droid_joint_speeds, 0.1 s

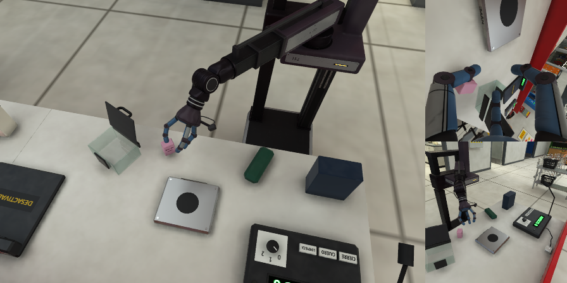R joints 38 97 84 14 -47 -3, 696 -456 128, 65 -29 -71, 50 -54 68, 62, tips 0 -39 147, 34 19 146, -34 20 146. Torso joints 721. Camera 1215 -217 952, -56 -12 -82, -21 98 0

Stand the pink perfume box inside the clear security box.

[0.08, 0.008, 0.009, -0.38, -0.07, 0.25, 0.56, 0.000, 0.000, 0.000, 0.000, 0.000, 0.000, 0.000, 0.000, 0.000, 0.009]
